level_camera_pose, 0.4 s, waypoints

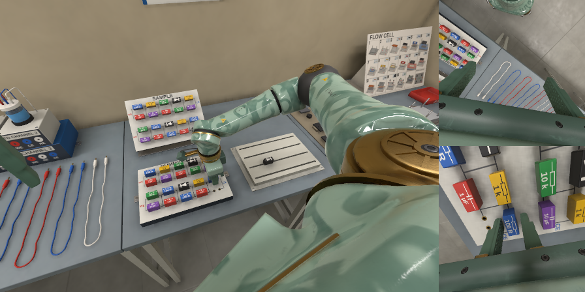R -20 554 381, 7 100 2, -32 1 95, 28. L -266 182 86, 0 100 0, -72 0 -69, 110. Base. Head -44 46. Camera 596, 0 72 69, 100 0 0
R495638345507600502468501595028 L434545271500600500428500431110 B500500500 E500500

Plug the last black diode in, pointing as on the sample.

R495636345507600502468500595028 E501500
